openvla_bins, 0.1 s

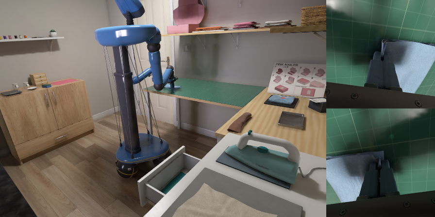R 107 -228 2155, 15 88 45, -63 44 -64, 8. L -57 -272 2279, 23 81 53, 61 -55 57, 3. Base. Camera 1380, -6 -93 -36

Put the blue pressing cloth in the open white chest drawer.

128 127 127 128 128 128 22 128 128 128 128 128 128 0 128 128 128
